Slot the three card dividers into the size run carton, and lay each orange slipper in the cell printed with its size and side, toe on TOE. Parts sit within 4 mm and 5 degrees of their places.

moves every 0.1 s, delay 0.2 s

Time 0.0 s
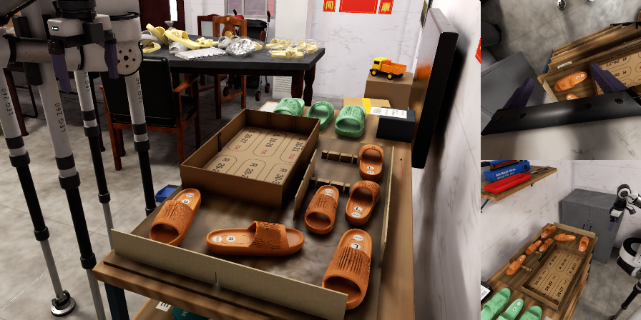C527 R420553444500600500552500585110e343536465

hold
B501498500
B502494500
B505489500
B508483500
B511477500
B513471500
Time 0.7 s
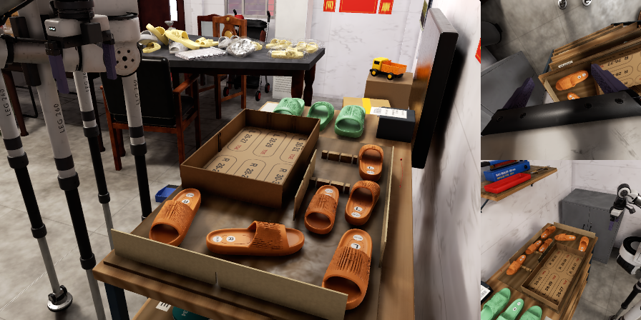C527 R420553441500600499552500585110e343536462

B515467500
B516463500
B518460500
B519457500
B520455500
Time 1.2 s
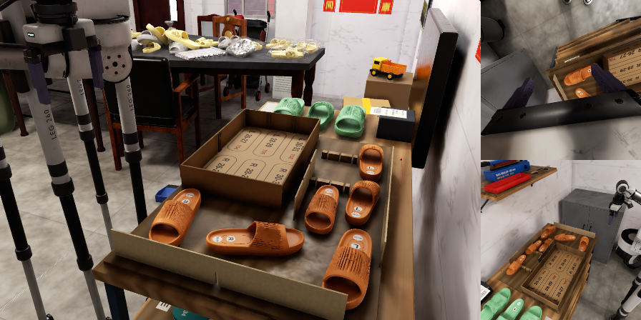C527 R418553424500600500552500585110e341536447

B520455500
B520455500
B520456500
B519457500
B518459500
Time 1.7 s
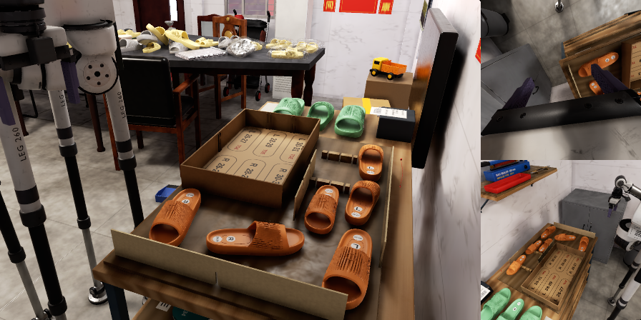C527 R415553399500600500553500585110e338536422

B517462500
B515466500
B513471500
B511475500
B509481500
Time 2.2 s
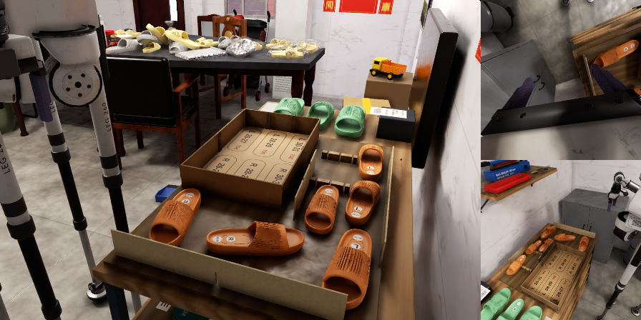C527 R412553378500600500553500585110e335536401

B506487500
B503493500
hold
hold
hold
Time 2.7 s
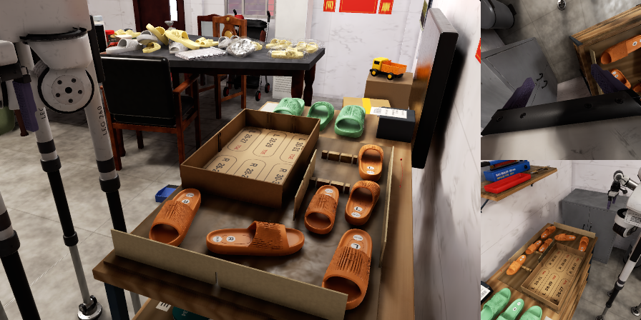C527 R411553370500600500552500585110e334536391

hold
hold
R510503506500502501460e500481506
R521507513501505501460e504469507
R533512521502508502460e512462501
R540515526502510503500e522465490
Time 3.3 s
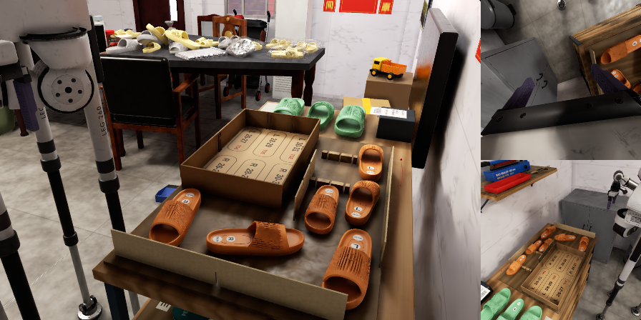C527 R412553371500600500553500585110e334534392

R545517529503511504500e531465483
R546517530503512503460e538479473
R546517530503514503460e544492465
R546516530504514503460e549498462
R546517530504515503461e553503462
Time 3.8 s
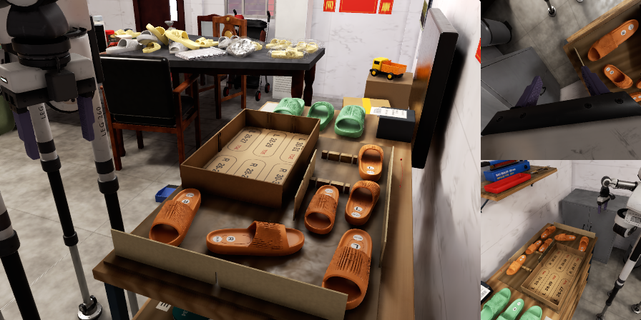C527 R429560382495600504565501576076e346517386

R547516530505515503500e554502467
R546517530505516503500e556507470
R546516530505516502500e557515472
R546517531505516502500e557517476
R547517530506517502500
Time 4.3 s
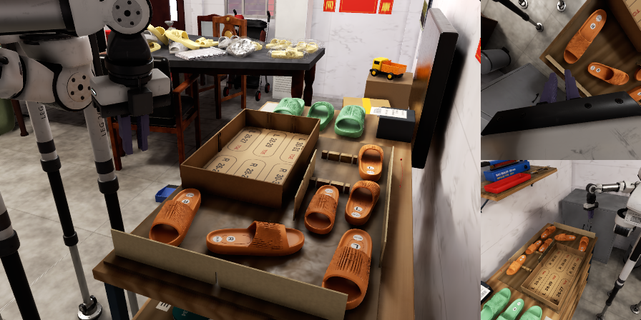C527 R454569398490599513584501555016e373517369

R547517530506517502500
R547516530506517501500e552514491
R547516530506517501500e550519492
R547516530506517500500
R548516529506516500500
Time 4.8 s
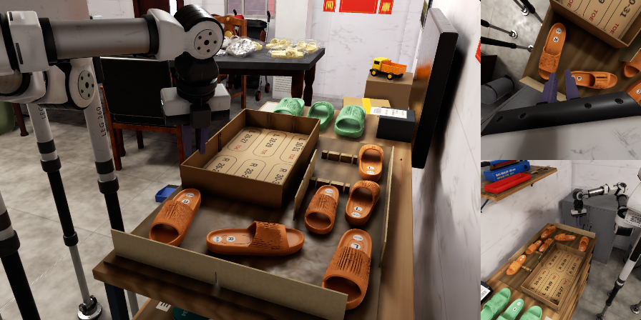C527 R478577414492596526596501529016e401522361

R548516529506516499500
R548516529506516499500
R548516529506516499500
R548516529506515499500
R548516528505514498500
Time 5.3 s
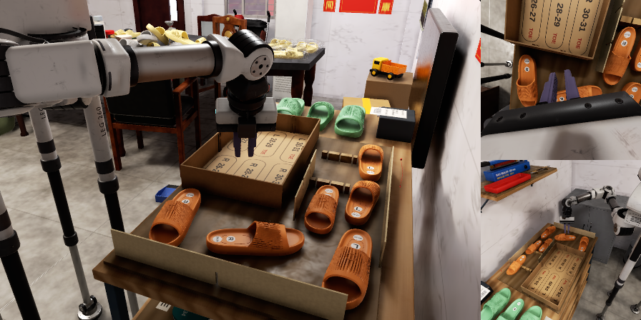C527 R499585427498593536600501504016e425528361

R549516528505514498500
R548515528505513498500
R547515527504512498500
R544514524503511497500e533507518
R535511519503508497500e525505515
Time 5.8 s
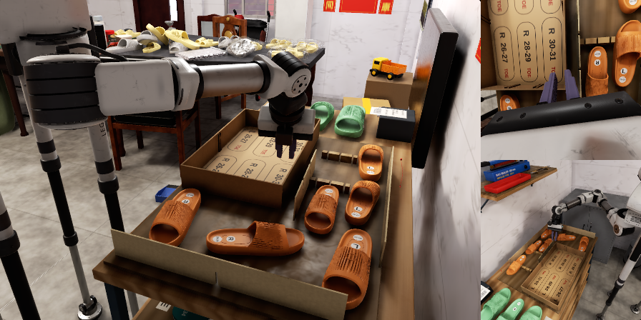C527 R525593444509589545597501477016e445533367

R524507512502505498500
R513503505501503499500
hold
hold
hold
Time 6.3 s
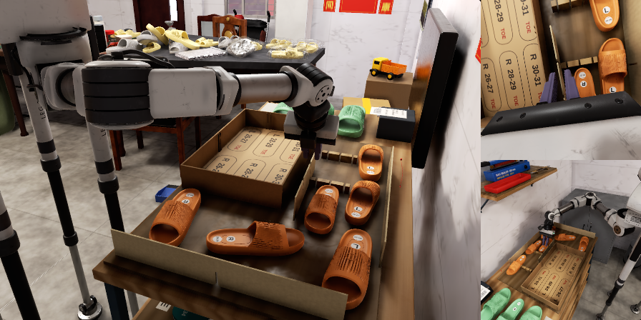C527 R540599453517587547594501466016e457536374

R500500500
R500501501
R497506505
R495511508
R495515507
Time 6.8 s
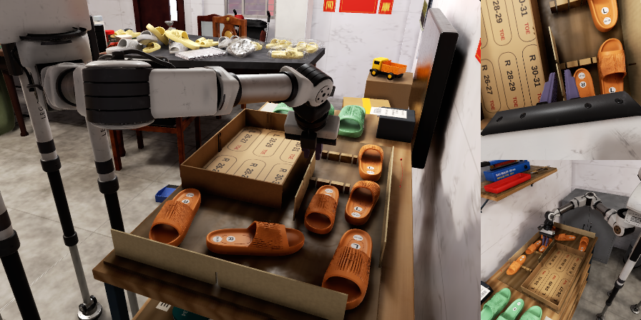C527 R541599453517587547594500465016e457536374

R498516503
R500517501500501500500
R500517500
R500515500
R500512500
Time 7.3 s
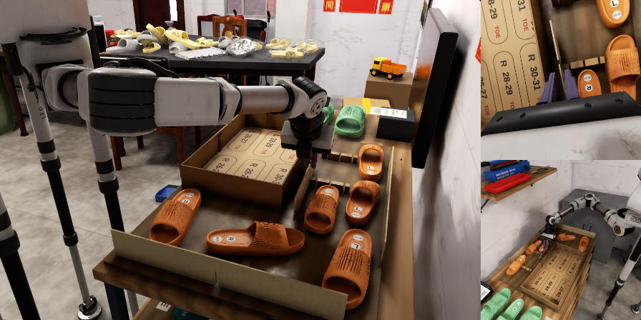C527 R539606455518587547593500464016e458538374

R500509500
R500507499
hold
hold
R500500500
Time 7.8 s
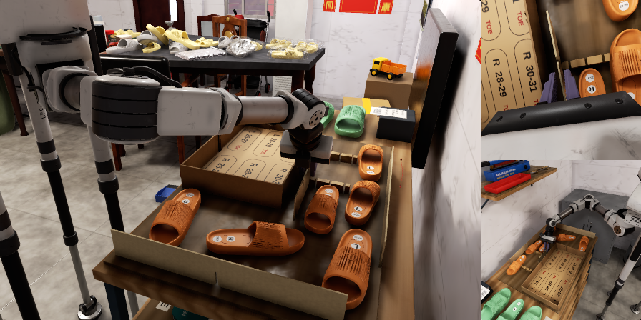C527 R539612455518587547593500464016e459541374

hold
hold
R500500500500500500484
hold
hold
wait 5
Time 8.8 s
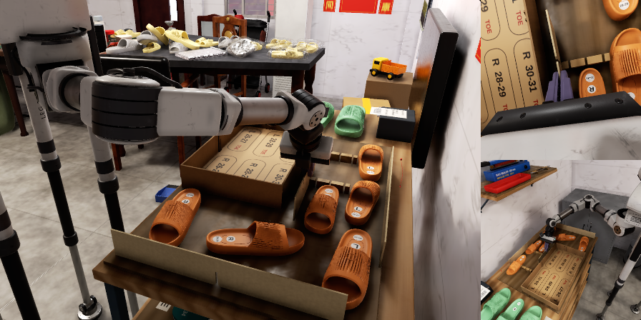C527 R539612455518587547593500464002e459541374

R500488500
R500475501
R500460501
R499452502500501500500
R495454510500509500500
R490463520500518500500
R486478528499526500500e494462510
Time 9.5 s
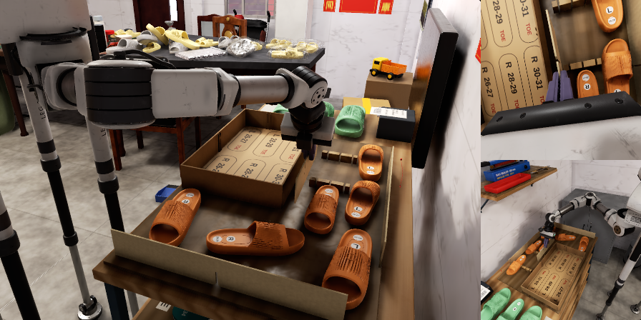C527 R539598455518587546593500464002e457534374

R484488530499530500500e500476510
R484496530500532500500e507490510
R485498527500532500500e514499512
R485499526500533501500e522509514
R486500525500533501500e528514518
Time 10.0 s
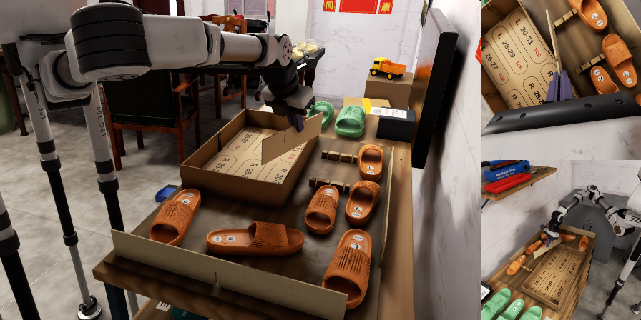C527 R532587468535587534570499428002e456520379

R486500525500534500500e533515525
R485501525500534500500e534509533
R483501526500533500500e532497541
R482502527501533501500e530492547
R480504528501532501500e532504549
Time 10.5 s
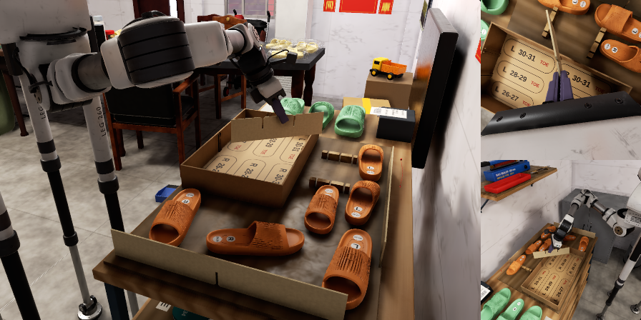C527 R525587480547588509520500402002e470525390

R481507527500530501500e531513549
R484510523500523500500
R489510516500516500500
R494506508500508500500
hold
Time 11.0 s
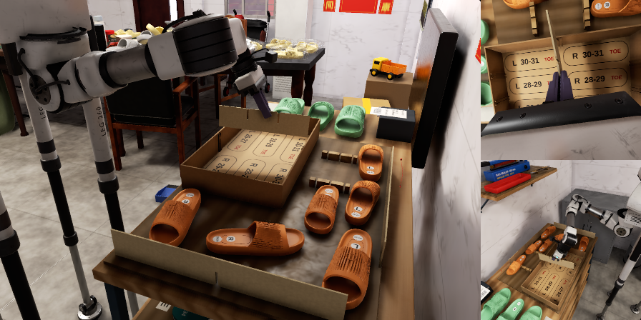C527 R516590493544588485470500405002e484527413

R500501500501501500500
hold
hold
hold
R500500499
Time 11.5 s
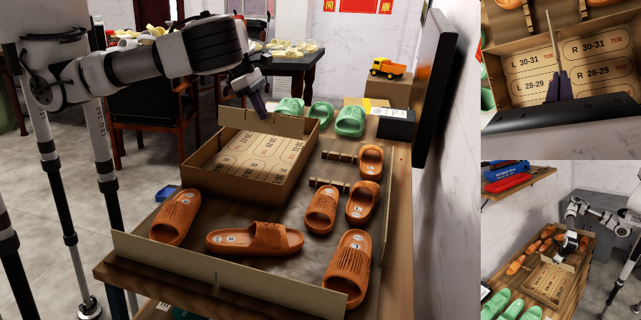C527 R515591495543588482462500408002e486527416

R500502497500500501500
R500503496
R500505497
R500506499
R500506500
R500506500
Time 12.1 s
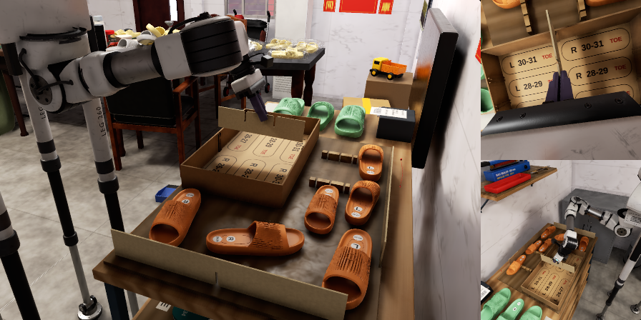C527 R515592494542589483462500407002e486528415

R501505499
R502504499501500501500
R504503499
R504503499500500500500
R502504499
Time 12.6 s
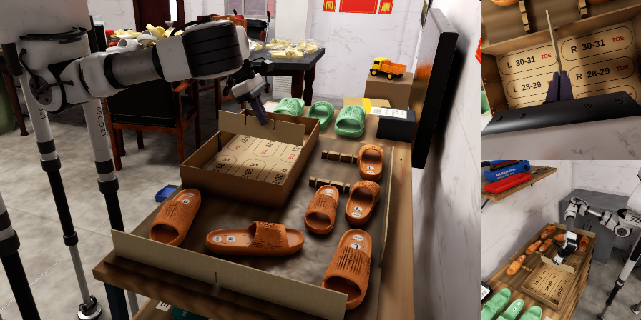C527 R515595494542589483462500407002e486529415

R500505499499500498500
R500506500
R500506500
R500506500500500499500
R499506500
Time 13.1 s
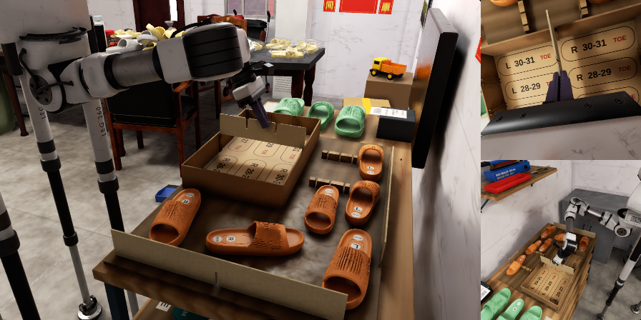C527 R516597494543588482462500407002e486530415

R499506501
R499506501
R500506500
R500506499499500499500
R500506500
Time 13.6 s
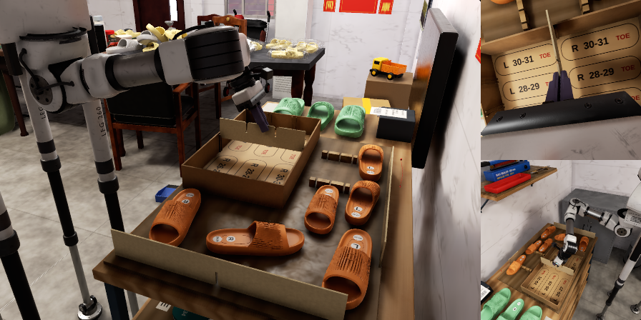C527 R516600494544588482462501407002e487532416

R499506500
R500506500
R500506500
R500507500
R500507500
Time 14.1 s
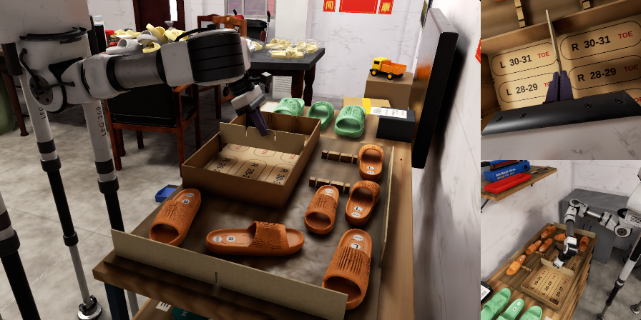C527 R515603494545587482462500407002e487533416

R500506500
R500506500
R500506500
R500506500
R499506500
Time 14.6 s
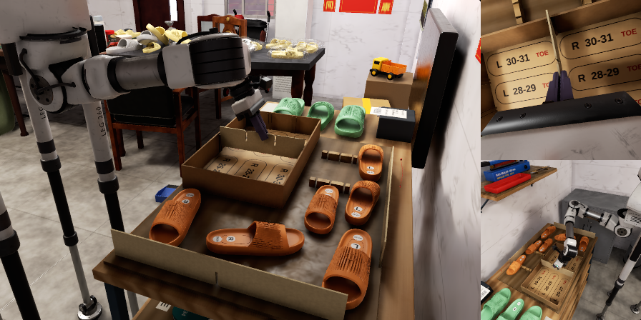C527 R515606494545587482462500407002e488535417

R500506500
R500506500
R500506500
R500505500
R500503500
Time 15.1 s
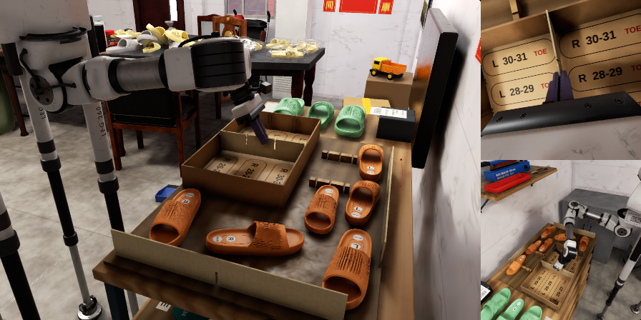C527 R515610494545587482462500407002e488536417

hold
hold
R500500500500500499510
hold
hold
hold
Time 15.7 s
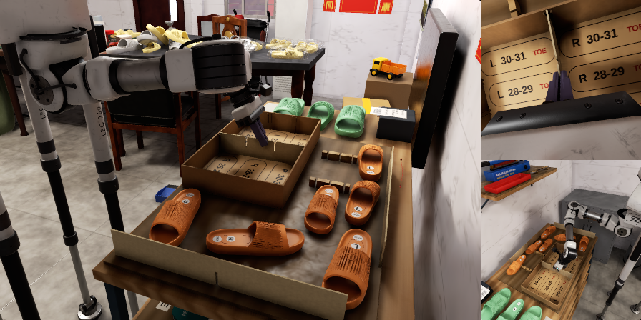C527 R515611494545587482462500407002e489537417

hold
hold
hold
hold
hold
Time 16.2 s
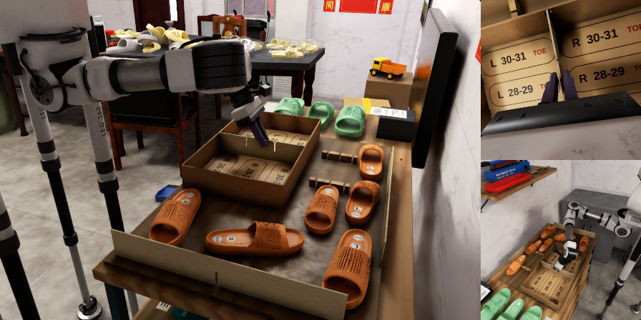C527 R515611494546587482462501407012e489537417

hold
R500487500500500500504
R499474498
R499465486500500501500
R498467471
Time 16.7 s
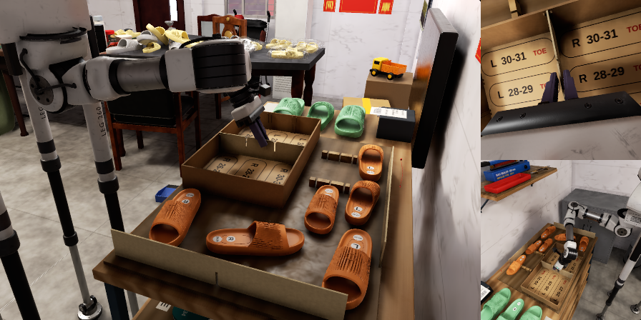C527 R515610494546587482462500407012e488536417

R499476455
R497488446500500501500
R497497441
R497500440501500502500
R496500440
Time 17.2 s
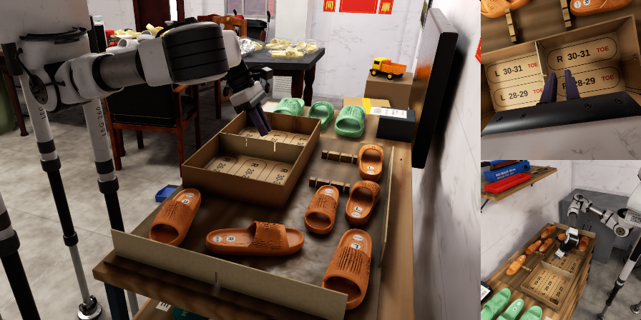C527 R514596478545587482462500407016e479528400

R494500441
R491500442500500501500
R488501442500500502500
R485501442500500502500
R482501443500501502500
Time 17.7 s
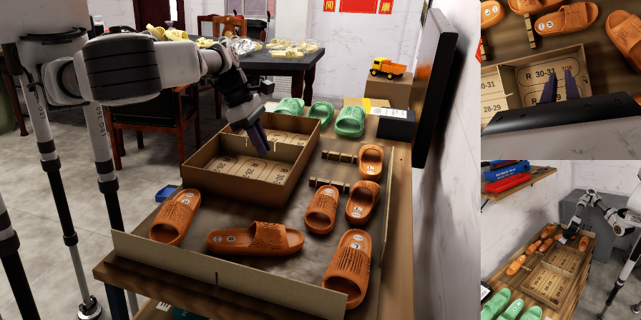C527 R512596448543588483462501407016e455528375

R479500445
R476500446500500502500
R473501447
R471501448501500502500
R469500449
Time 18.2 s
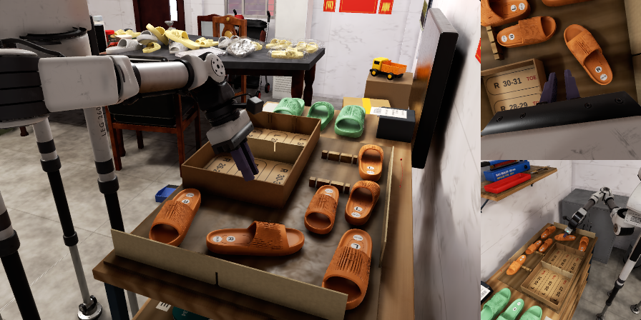C527 R502596420541590483462500407016e423530360

R468500450
R467501451500500501500
R468502451500500502500
R468504452
R470507455
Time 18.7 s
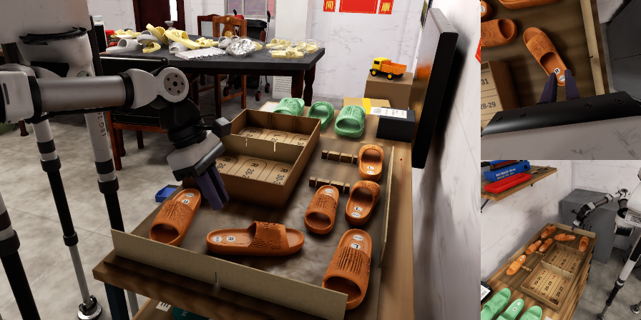C527 R487596395540590484462500407016e386534359

R477510466501500501500
R485511478
R494507490
R498503496
hold
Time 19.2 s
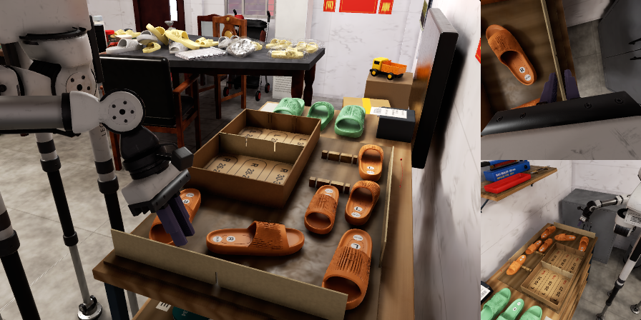C527 R474600376538591485463500407016e364539366

hold
hold
R506505507
R511511513
R510515512
R504514505
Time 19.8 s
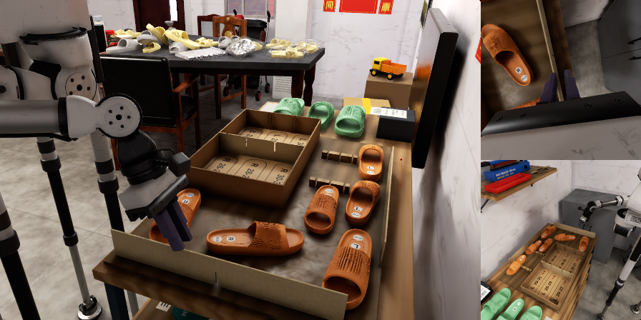C527 R474601376538591485462500407016e365539365

R501514501
R500515500
R500514500
R499512500
R500508500
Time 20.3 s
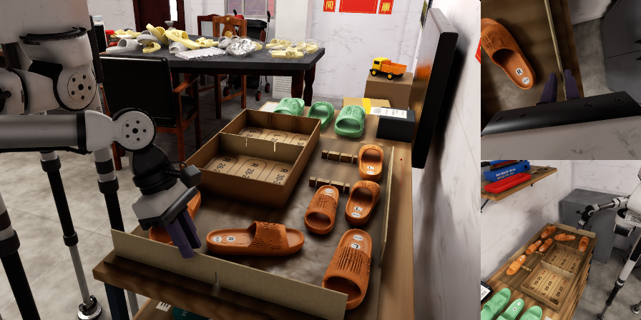C527 R477608379538591485463500407016e369543363

R500506500
hold
hold
hold
R500500500499500500484
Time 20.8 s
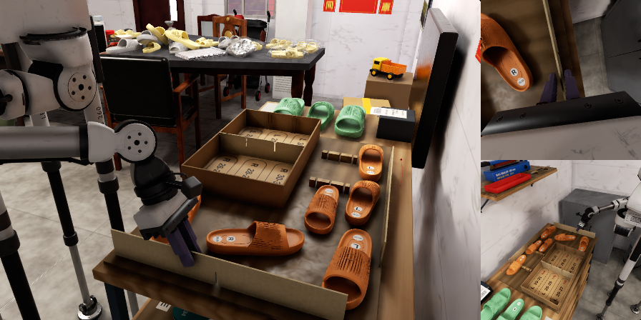C527 R477612379538591485462500407016e369546363

hold
hold
hold
hold
hold
hold
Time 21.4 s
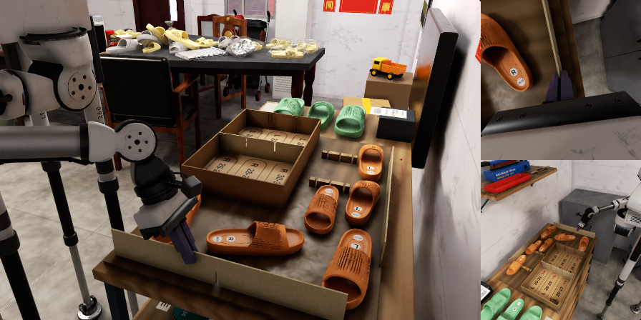C527 R477612379538591484462500407002e369545362

hold
hold
R500488500
R500474500
R500458500
R502450503501499500500
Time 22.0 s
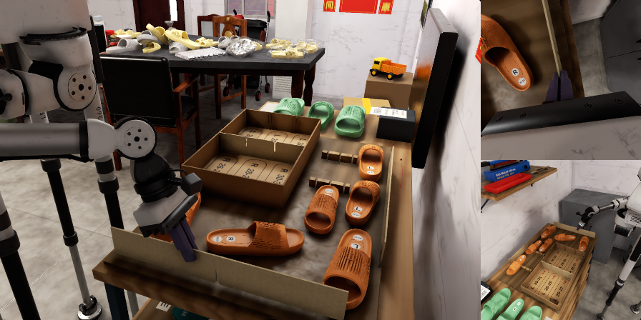C527 R477610379538591484462500407002e369545363

R509453515501495500500
R517464529500490500500
R524479542500485500500
R527489549500482500500
R528496552501479500500
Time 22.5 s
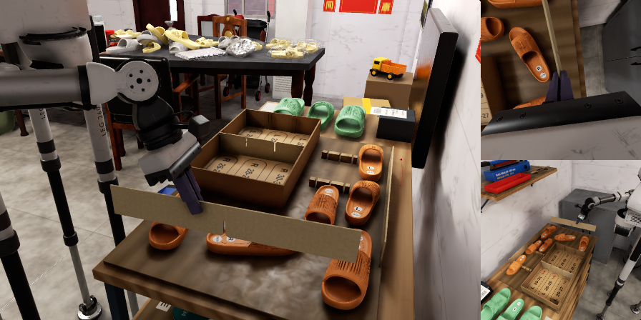C527 R481589386539591488471499404002e372533363

R528499552500478500500
R527501553501477500500
R525501554500476500500
R521500555500475500500
R518500556500474500500
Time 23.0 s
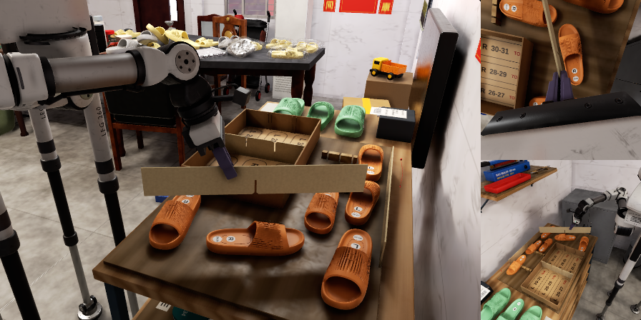C527 R495588412540592503508500400002e395531358

R514500557501474501500
R510500558501474501500
R506500559500474500500
R502500559500475500500
R498499559500476500500
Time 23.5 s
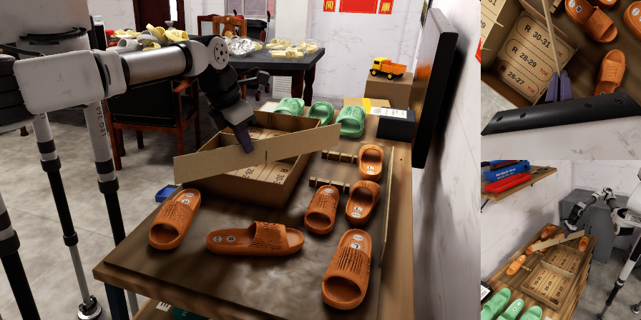C527 R502588441534592520551500414002e422532359

R495500558500476500500
R494501558500477500500
R493502557500478500500
R492505555500481500500
R493508550501483500500
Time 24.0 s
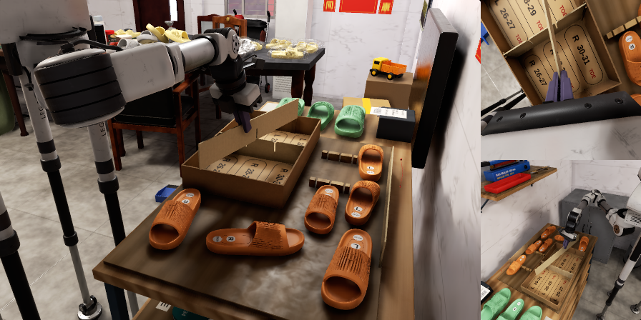C527 R500588470523592531581500442002e447532369

R495511538501488500500
R497511525500492500500
R498507511
R499502504
hold
